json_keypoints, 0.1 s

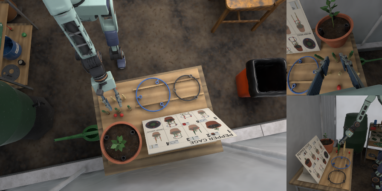R 571 184 152, 58 20 -79, 32 -95 0, 41. Base. Camera 688 327 1097, -17 0 -99, 3 100 0
{"arm": {"points": [502.0, 159.7, 247.2, 561.1, 212.5, 152.1, 581.0, 154.7, 152.0]}, "base": [0.0, 0.0, 0.000]}

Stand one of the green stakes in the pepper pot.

{"arm": {"points": [515.0, 163.0, 229.4, 575.5, 216.1, 135.3, 594.9, 158.1, 134.9]}}
